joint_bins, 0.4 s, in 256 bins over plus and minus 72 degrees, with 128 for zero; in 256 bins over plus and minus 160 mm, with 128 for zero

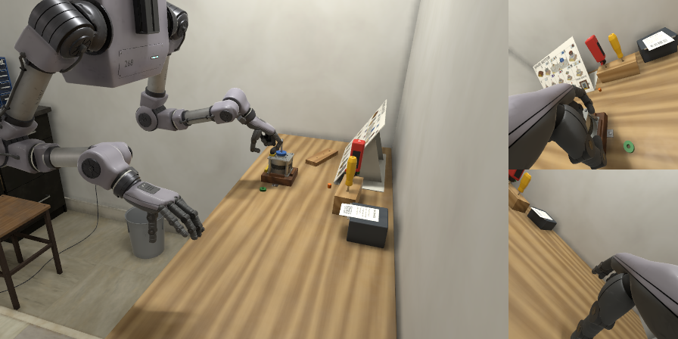R joints -40 8 138 0 -40 0, 322 -291 177, 35 -8 -93, 93 13 34, 96, tips 15 -12 123, 26 105 124, 5 106 125, -16 106 122, -40 102 103. L joints -22 3 128 -16 -70 32, 350 329 149, 7 0 -100, -87 -49 -6, 24, tips 15 -19 109, 23 -73 110, 5 -44 74, -11 -40 66, -27 -37 59. Torso joints 588. Base. Camera 698 -911 658, -27 87 -41, 95 31 3

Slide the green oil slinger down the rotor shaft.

128 128 128 128 128 128 255 128 128 128 128 128 128 128 128 128 128 128 128 128 128 128 124 145 115 164 150 92 51 128 127 127 128 125 130 128 128 129 128 128 129 128 128 129 128 128 128 128
